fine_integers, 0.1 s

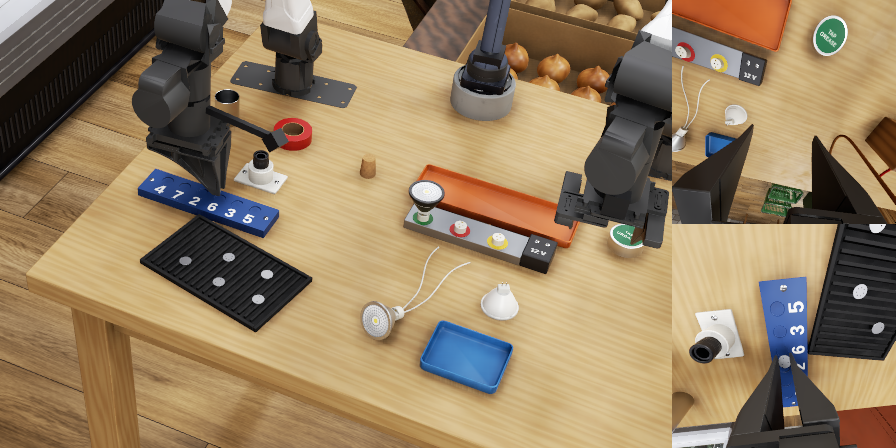R 383 -306 38, 4 -2 -100, 100 -1 4, 15. L 389 216 125, 7 -2 -100, 1 100 -2, 75. Camera 1507 140 1054, -72 -18 -67, -28 96 6
38287,-30586,3825,22088,21808,237,1503,38906,21554,12526,107,30720,-237,7500

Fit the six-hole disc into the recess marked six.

38188,-30569,3627,22131,21825,189,1414,38906,21557,12524,106,30720,-237,7500
